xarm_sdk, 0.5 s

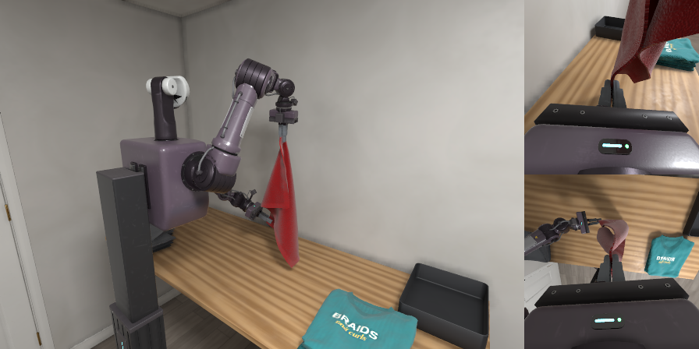R 509 -144 648, 10 11 -99, 22 -97 -8, 3. L 574 -22 220, 25 -88 -40, -96 -26 -3, 3. Base. Camera -413 -844 779, 73 64 -24, 66 -75 0
right.set_servo_cartesian([508.5, -144.3, 647.8, -175.2, -7.2, 12.1])
right.set_gripper_position(22)
left.set_servo_cartesian([574.0, -22.3, 219.6, -176.1, -66.2, -78.2])
left.set_gripper_position(23)
base.move(0.0, 0.0, 0.0)

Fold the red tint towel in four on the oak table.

right.set_servo_cartesian([506.1, -155.5, 638.5, -180.0, -11.0, 27.8])
right.set_gripper_position(4)
left.set_servo_cartesian([584.9, 3.4, 226.4, -176.4, -63.1, -82.7])
left.set_gripper_position(3)
base.move(0.0, -0.1, 0.0)
